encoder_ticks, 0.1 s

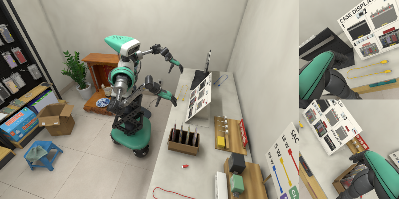R joints -5 78 57 98 91 -99 -10, 388 -512 1152, -1 0 -100, 98 21 -1, 96, tips 15 -12 123, 21 106 124, 4 106 125, -13 107 122, -28 104 102. L joints 106 24 -75 103 65 -98 74, 497 -11 1108, 0 0 -100, -100 0 0, 96, tips 15 12 123, 21 -106 124, 4 -106 125, -13 -107 122, -28 -104 102. Torso joints 241. Base. Camera 353 -1288 1828, -7 77 -63, 100 5 -5
1991,2938,2691,3168,3081,925,1935,96,15,-12,123,21,106,124,4,106,125,-13,107,122,-28,104,102,3251,2316,1195,3221,2788,932,2894,96,15,12,123,21,-106,124,4,-106,125,-13,-107,122,-28,-104,102,241,0,0,2048

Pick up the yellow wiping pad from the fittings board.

1999,2971,2683,3123,3108,929,1900,96,15,-12,123,21,106,124,4,106,125,-13,107,122,-28,104,102,3251,2315,1195,3220,2788,931,2894,96,15,12,123,21,-106,124,4,-106,125,-13,-107,122,-28,-104,102,241,0,0,2048
